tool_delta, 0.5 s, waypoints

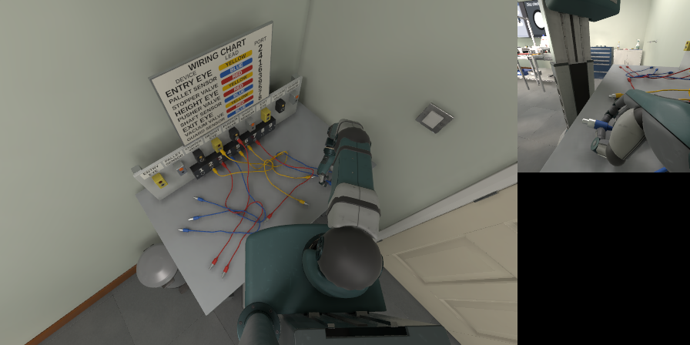R 322 919 429, 33 75 -57, -84 -5 -54, 3, tips 18 33 107, 18 58 108, 6 45 63. Camera 941, 0 88 47, 100 0 0

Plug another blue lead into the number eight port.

R506456459512505557497t500504498i501494497m500499500
